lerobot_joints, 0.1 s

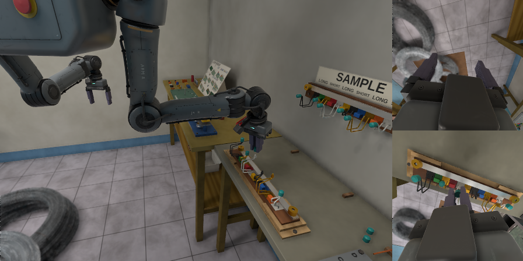R joints 2 -12 69 110 4 -88 -37, 214 -572 962, 16 -13 -98, -61 -79 1, 15. L joints 14 -4 8 89 -24 -104 17, 505 239 1001, 0 0 -100, 0 -100 0, 94. Torso joints 637. Base. Camera -493 -440 1387, 88 13 -46, 15 -99 0
{"right_j1.pos": 1.9, "right_j2.pos": -12.3, "right_j3.pos": 69.3, "right_j4.pos": 109.5, "right_j5.pos": 4.0, "right_j6.pos": -88.2, "right_j7.pos": -36.7, "right_grip.pos": 16, "left_j1.pos": 14.0, "left_j2.pos": -4.0, "left_j3.pos": 7.5, "left_j4.pos": 89.4, "left_j5.pos": -24.2, "left_j6.pos": -103.9, "left_j7.pos": 17.3, "left_grip.pos": 100, "t1.pos": 637.5, "forward.pos": 0.0, "left.pos": 0.0, "turn_left.pos": 0.0}

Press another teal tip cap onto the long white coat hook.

{"right_j1.pos": 2.2, "right_j2.pos": -13.1, "right_j3.pos": 71.1, "right_j4.pos": 109.9, "right_j5.pos": 3.5, "right_j6.pos": -88.0, "right_j7.pos": -38.0, "right_grip.pos": 0, "left_j1.pos": 14.0, "left_j2.pos": -4.0, "left_j3.pos": 7.5, "left_j4.pos": 89.4, "left_j5.pos": -24.2, "left_j6.pos": -103.9, "left_j7.pos": 17.3, "left_grip.pos": 100, "t1.pos": 637.5, "forward.pos": 0.0, "left.pos": 0.1, "turn_left.pos": 0.0}
